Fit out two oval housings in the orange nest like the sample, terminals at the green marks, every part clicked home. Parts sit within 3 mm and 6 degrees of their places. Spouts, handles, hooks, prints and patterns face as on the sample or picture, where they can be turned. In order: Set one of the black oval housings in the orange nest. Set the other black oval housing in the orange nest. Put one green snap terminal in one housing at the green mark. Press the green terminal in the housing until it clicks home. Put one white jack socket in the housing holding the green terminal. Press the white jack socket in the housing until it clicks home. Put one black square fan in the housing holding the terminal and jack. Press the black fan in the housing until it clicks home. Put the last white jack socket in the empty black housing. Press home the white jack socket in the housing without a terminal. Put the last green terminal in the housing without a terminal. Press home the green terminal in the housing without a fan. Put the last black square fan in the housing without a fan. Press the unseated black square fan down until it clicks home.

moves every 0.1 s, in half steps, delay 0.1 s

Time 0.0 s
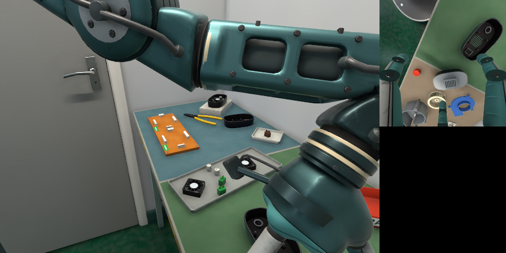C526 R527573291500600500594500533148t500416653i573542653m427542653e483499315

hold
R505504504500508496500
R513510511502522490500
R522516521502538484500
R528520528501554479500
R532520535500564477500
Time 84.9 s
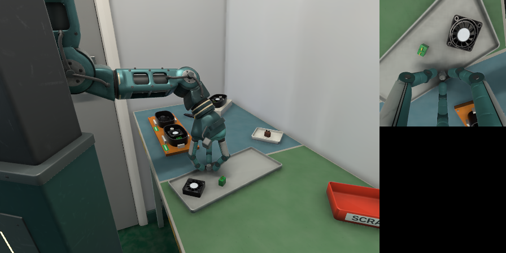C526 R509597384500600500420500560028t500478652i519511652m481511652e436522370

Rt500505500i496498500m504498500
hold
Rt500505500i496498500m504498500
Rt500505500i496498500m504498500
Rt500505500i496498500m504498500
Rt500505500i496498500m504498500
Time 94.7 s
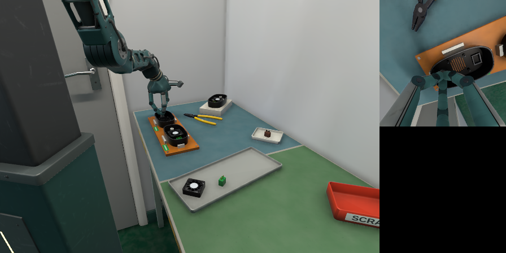C526 R466592480500600501444501417000t500494653i506504653m492504653e445517403

R501494498
R501486498
R500468500
R500448500500502500500t500497500i502501500m497501500
R503426493501510503500t500492500i507504500m493504500
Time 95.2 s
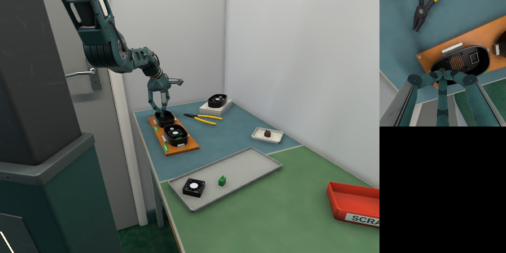C526 R466589480500600500444500417005t500489652i509505652m491505653e445517402

R508416479503522508500t500487500i512507500m488507500
R520440458508546512500t500488500m489506500
R529472440511566515500
R532494433513576518500
R532498437515578516500
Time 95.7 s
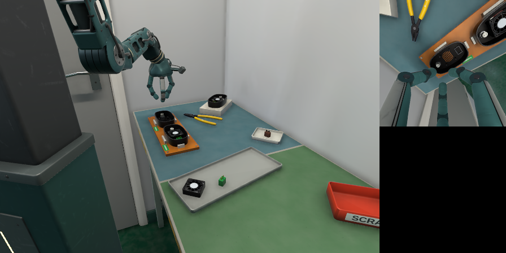C526 R470573473494600507422500438032t500475652i521512652m479512652e445520393

R533500442517580513500
R533502442517580511500
R531502441517580511500
R529500440515578510500
R530500438514580509500
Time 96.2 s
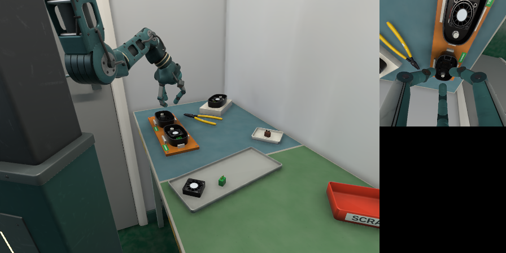C526 R478573457494596528400493504034t500474652i522512652m478513653e443522379

R530502438514580508500
R530504437514580508500
R528504436514580508500
R528504436514580509500
R530504437514580509500
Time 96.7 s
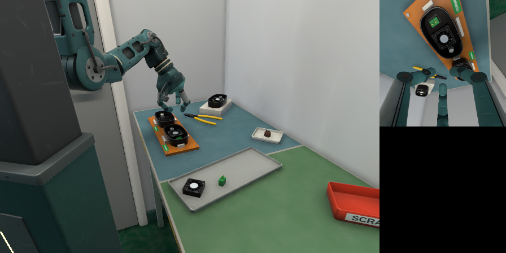C526 R486573441512591540428480567034t500474652i522512652m478513653e439523370

R532504437516580508500
R531504439516578508500
R530504437516578508500
R530502437518580509500
R530502437518580509500
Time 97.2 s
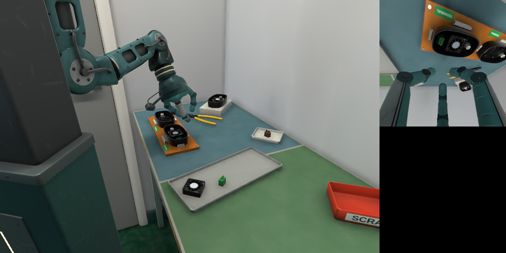C526 R495574424533587536490465593034t500474652i522512652m478513653e436522366

R530502437519578507500
R530504437518578504500
R530504438518580504500
R530504438517580506500
R531504439517580506500
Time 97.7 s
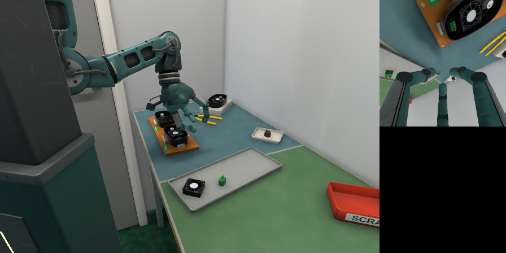C526 R503575407549585521554452569034t500474652i522512652m478513653e433522366

R531506439517580506500
R531506441517580506500
R532508444519578507500
R533510446518578509500
R531510446517578513500
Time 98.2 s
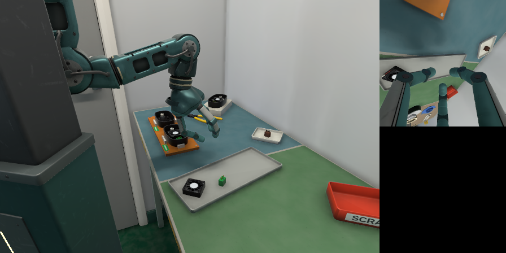C526 R511576391551586498586450508034t500474652i522512652m478513653e436522370

R531510446518578515500
R528512444520578516500
R521514444519574518500
R506522449516562521500
R491530460512546524500
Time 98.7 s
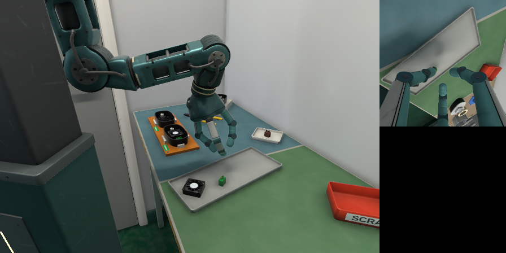C526 R518580376531594484574466442034t500474652i522512652m478513653e447522372

R485534477507524520500
R486528491502508511500
R492518499500500506500
hold
R500500500
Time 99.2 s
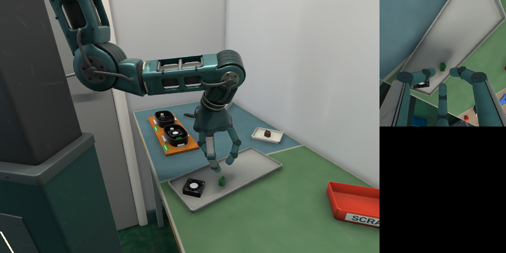C526 R515587371513598485563480425034t500474652i522512652m478513653e452522371

hold
hold
hold
hold
R500496500503514497500
R500492500506532496500
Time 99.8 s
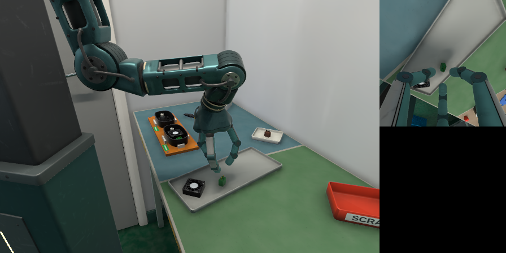C526 R515587371513598485563480425034t500474652i522512652m478513653e453522371

R498490499508552495500
R498490499513564494500
R499490497514572492500
R499488497514578492500
R500488500514580492500
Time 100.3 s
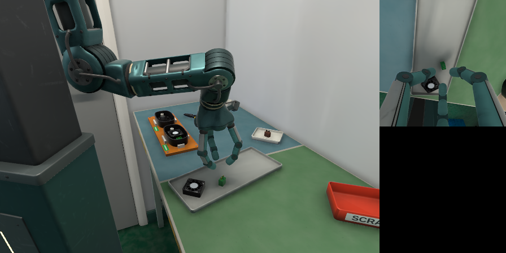C526 R515584371511599487515486402034t500474652i522512652m478513653e447522370

R498490499515582493500
R498492499515582495500
R497492497513580494500
R497496497510580495500
R498500495510578495500
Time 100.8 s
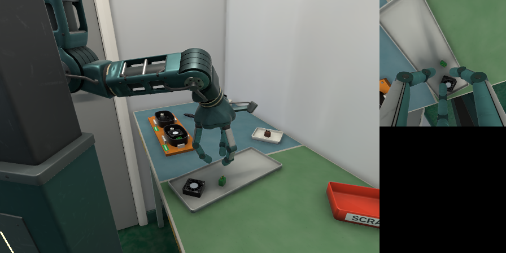C526 R514582370509599493445499416034t500474652i522512652m478513653e436522372

R499506497510570497500
R498512499509560499500
R500520500504538500500
R500526500503516499500
R500518500
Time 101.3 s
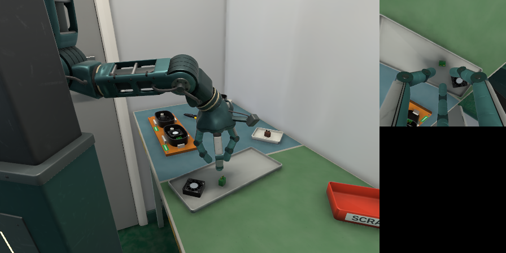C526 R514585370507600495412504454034t500474652i522512652m478513653e429522373

hold
hold
R499500502
hold
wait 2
R500516500500508500500
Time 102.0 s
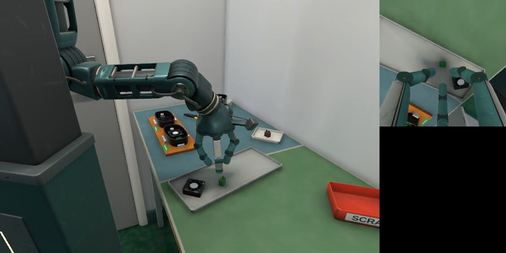C526 R514586370507600496411505454034t500474652i522512652m478513653e429522373

R501532503500514500500
R501542503500512500500
R501542503500506500500
R499534502
R500524500
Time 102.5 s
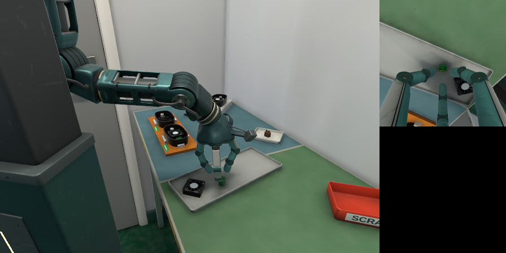C526 R514594370507600495408504461034t500474652i522512652m478513653e430522372

hold
R498504499
hold
Rt500505500i496498500m504497500
hold
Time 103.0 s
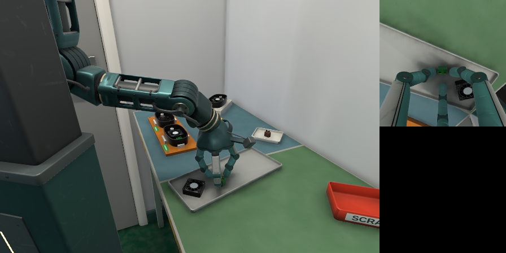C526 R514597370507600495408504461034t500474652i522512652m478513653e431522372

Rt500505500i496498500m505497500
Rt500505500i496498500m505497500
Rt500502499i497498499m503498499
Rt500505498i493496497m507496497
Rt500508496i489494494m509495494
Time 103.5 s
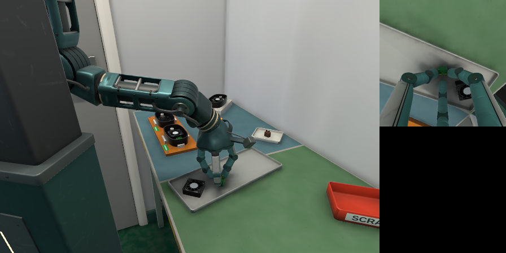C526 R514597370507600495408504461022t500481653i517510653m484509653e431522372

Ri490494495m508495495
Rt500509496m506497497
hold
Rt500508497
hold
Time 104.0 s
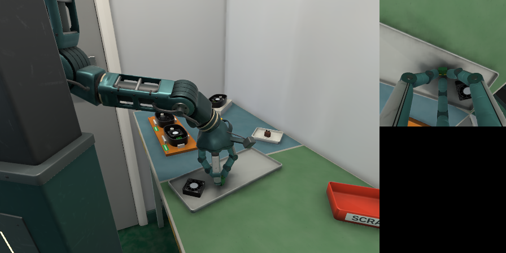C526 R514597370507600495408504461012t500482652i516509651m494503647e431522372

hold
R500476500
R500448500
R499424508496490500500
R496416516490478503500
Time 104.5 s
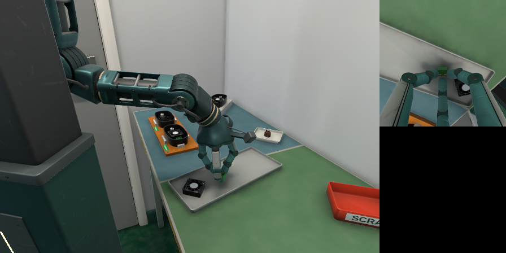C526 R514592370507600495408505461012t500482652i516509651m495503647e429522372

R489434530481456504500
R484464543474438505500
R482484549470428506500
R482488549471426504500
R482490547473426503500
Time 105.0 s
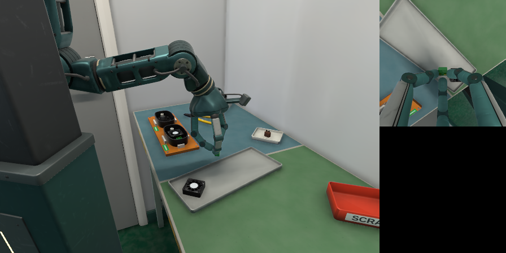C526 R511578378509598480432492427012t500482652i516509651m495503647e428522370

R482492547475426503500
R484494547476424502500
R484494547478424500500
R484494547478424500500
R482494547478424500500
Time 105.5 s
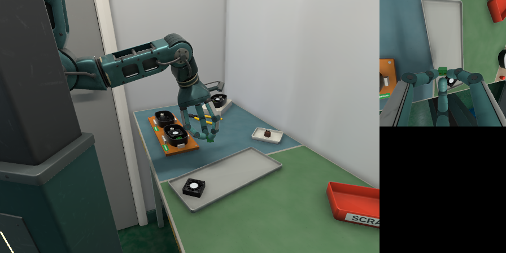C526 R507576390526591469493470405012t500482652i516509651m495503647e429522367

R482494547478424500500
R483496545481424499500
R483496545481424499500
R481498544481424499500
R482498547481424499500
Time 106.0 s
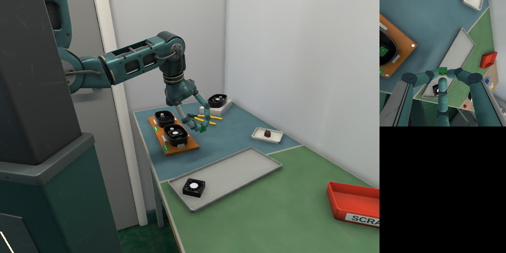C526 R503575402546586478552453429012t500482652i516509651m495503647e431522365

R483500545482422497500
R483500545482422497500
R481500544482424497500
R481498544482424496500
R481500544481424495500
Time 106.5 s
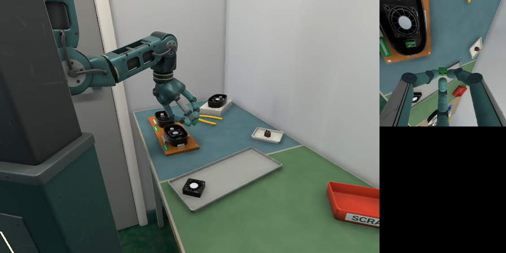C526 R499574415557582500582444487012t500482652i516509651m495503647e434522366

R481502544481422495500
R481502544482422496500
R481500544482424496500
R481500544481424495500
R479502543480422497500
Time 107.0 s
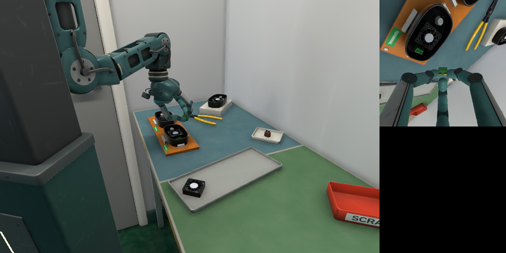C526 R494574427552582525566443550012t500482652i516509651m495503647e437522368

R481502544481422499500
R481502544479422499500
R481502544479424499500
R479504543479424499500
R479506543477424498500
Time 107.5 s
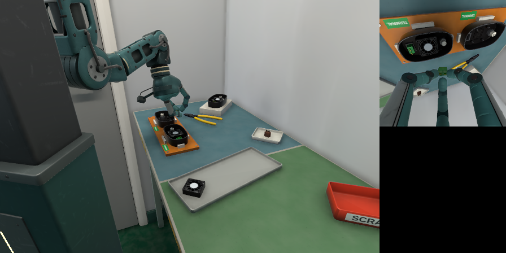C526 R488575439530587539514456589012t500482652i516509651m495503647e442522374

R479508543475424497500
R478508541473424498500t500508496i492494496
R476508542473426498500
R476510542473426498500i492494496
R476510542472426496500i491494496m499500501
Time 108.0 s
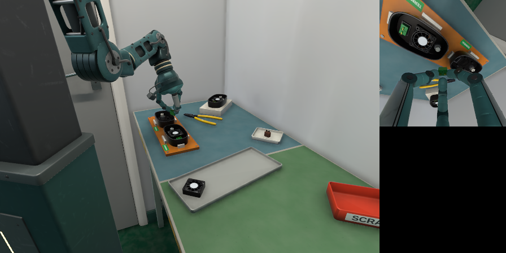C526 R482577450507595530452476584012t500482652i516509652m495503647e445521386

R474508541470426495500
R472508541468428494500
R473510539469430492500
R477516534471438491500
R481524527477450493500
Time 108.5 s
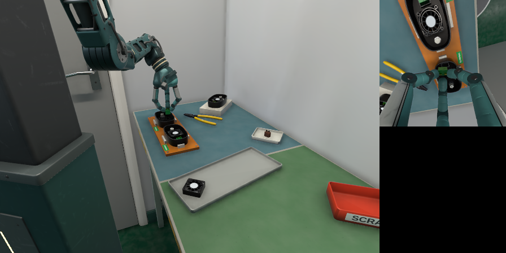C526 R475580460499600504408498540012t500482651i516509652m494504648e446517400

R490530515486470497500
R496530505494488500500
R500520500498496499500
hold
R500500500
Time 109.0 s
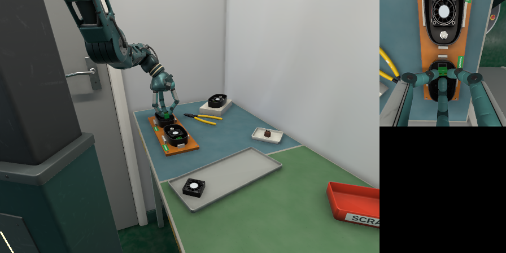C526 R472586463503600491401504516012t500483651i516509652m494504648e445515407

hold
hold
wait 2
R500512500500504500500
R499522502500508500500
R500526504500508500500
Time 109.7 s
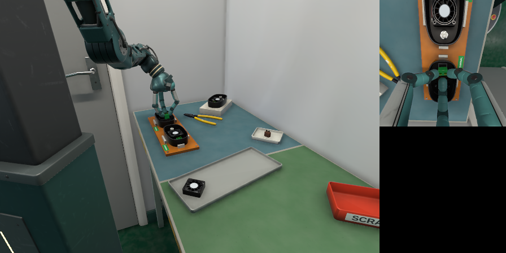C526 R472587463503600492401504516012t500483651i516509652m494504648e445515407

R500526504500506500500t500507497i490493495
R499522502
R500514500
hold
R500502500t500506498i493495497
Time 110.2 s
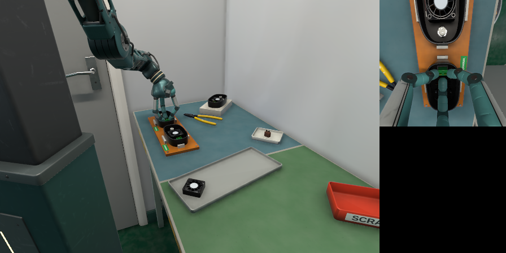C526 R472593464503600492402504521012t500482652i516509652m494504648e445513411

Rt500502499i498498499
R500500500t500499500i501500500
Ri501501500m499501500
Rt500499500i502501500m498501500
Rt500498499i503501500m497502500
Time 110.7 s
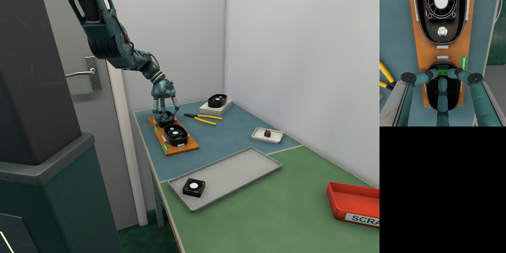C526 R472593464503600492402504521014t500480652i517510652m494504648e445513411

Rt500497499i503502500m497502500
Ri503502500
Rt500499500
R500498500t500500501i504502501
R500496500
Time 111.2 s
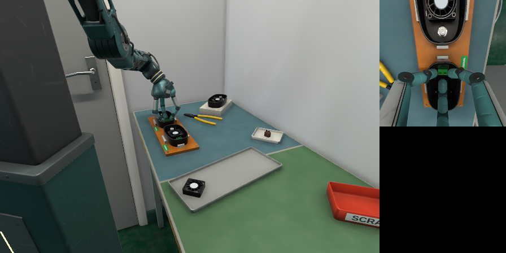C526 R472593464503600492402504521019t500478651i518510651m490506648e445513411

R498490499
R499486497i503502501
R501484498i500500501m496502502
R501484496t500502501m493504505
R503488493506498502500i496498500
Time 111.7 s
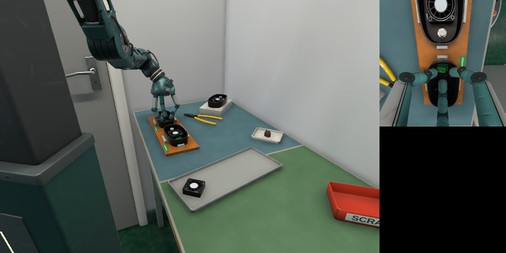C526 R472591463503600492402504521023t500478652i522513652m489506648e445513410

R505492487509498504500t500501500i498499499m497502502
R504498482511498504500t500504498i493496497m504498498
R504498484511498504500t500501500i498499500m499500500
Ri499499501
hold
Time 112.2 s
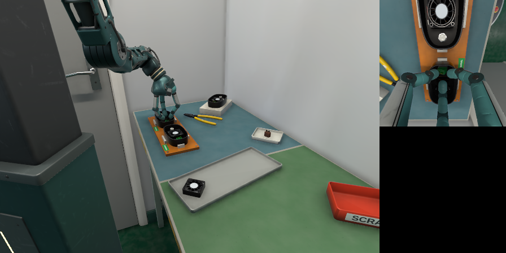C526 R473589460500600499402500519019t500482652i516509651m486508651e445517401

hold
hold
R500504504495500496500t500497500i502501500m498501500
R498506510489500489500
R497506514483502487500
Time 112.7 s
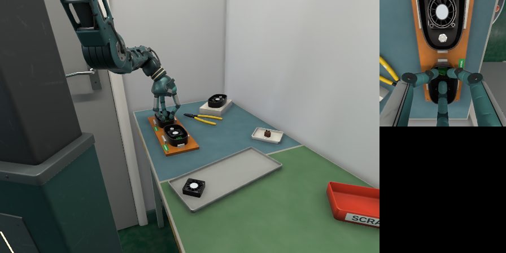C526 R473589460501600499402501519023t500480653i517510653m483510652e445517401

R499506515483502487500
R498508510488502491500
R500510506493502495500
R499512502497500497500
R500510500
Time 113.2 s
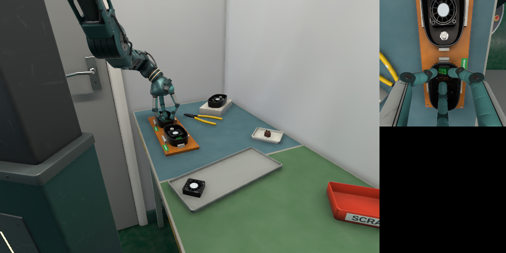C526 R473591463509599487403512520027t500478653i519511653m482511652e444512413

R501508498500500500500
hold
hold
hold
R502502501t500502499i498499499m502499499
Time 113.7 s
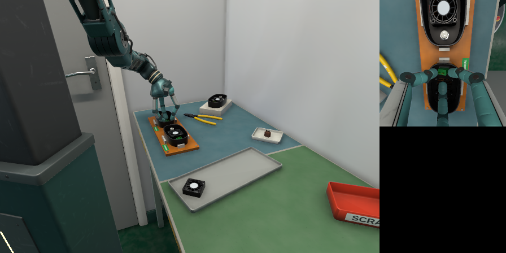C526 R473593463510599487403512520026t500479652i519511652m482511652e444511414

Rt500505498i493496497m506496497
R502502501499500502500t500505498
hold
Rt500503499
hold
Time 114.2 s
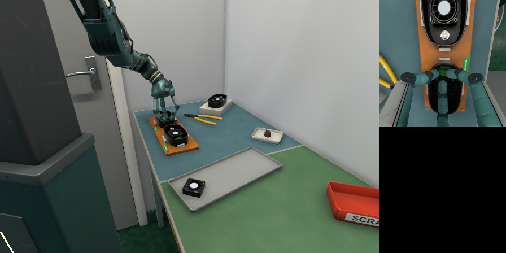C526 R473593463509599486403512520017t500482651i516509651m487507649e445511415

Rt500501500i497499499m499501501
hold
hold
R497500501502500494500t500502499
R497500501504500489500
R496500499506500485500t500503499i496498499m501499500
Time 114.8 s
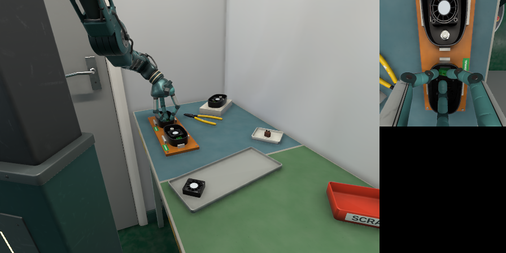C526 R473593463510599487403513520018t500481651i516509651m487508650e444511415

R496500499506500485500t500503499i495497498m502499499
R496502499505500487500
R498504499504500491500
R500504500i498499499m500500501
R502506501i497498498m501500500
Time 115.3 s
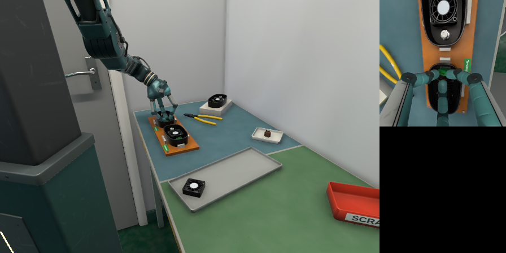C526 R473593463522597491405523521015t500483651i514508651m488507649e441512412

Rt500503500
hold
hold
Rt500502499i496498499
R500504500499500502500i497498499
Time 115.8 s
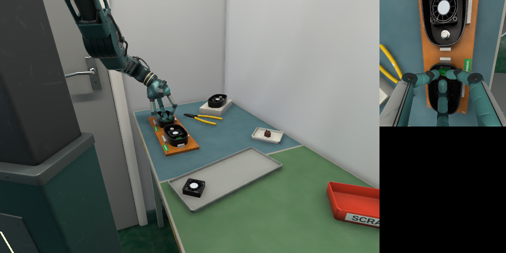C526 R473593463523597491405524521015t500483652i514508650m489507650e441512413

R502504501498500506500t500501500i499499500
R504502501496500511500t500499500i501500500m499500500
R504502501492502514500
R504502501489502517500
R506502502489502517500
